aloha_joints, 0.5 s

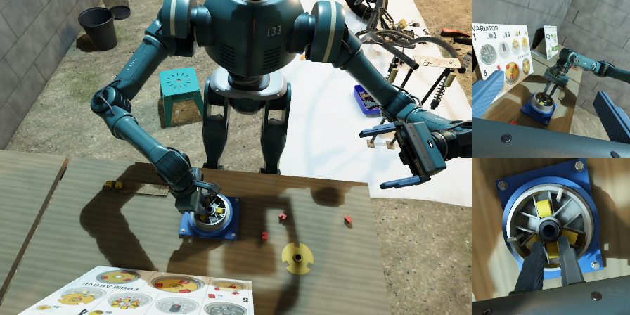R joints 69 31 -69 86 -99 86 -39, 512 -98 919, 0 26 -97, 100 0 0, 18. L joints 35 51 1 90 -52 80 -42, 485 290 1186, 28 -96 -7, -94 -28 18, 110. Torso joints 404. Base. Camera 858 13 1703, -55 -3 -83, -9 100 2
[0.617, 0.896, 0.017, 1.575, -0.899, 1.396, -0.730, 1.00, 1.201, 0.536, -1.212, 1.506, -1.734, 1.504, -0.678, 0.17, 0.404, 0.000, 0.000, 0.000]

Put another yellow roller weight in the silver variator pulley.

[0.617, 0.896, 0.017, 1.574, -0.899, 1.396, -0.731, 1.00, 1.172, 0.758, -1.117, 1.618, -1.608, 1.513, -0.782, 0.16, 0.404, 0.000, 0.000, 0.000]
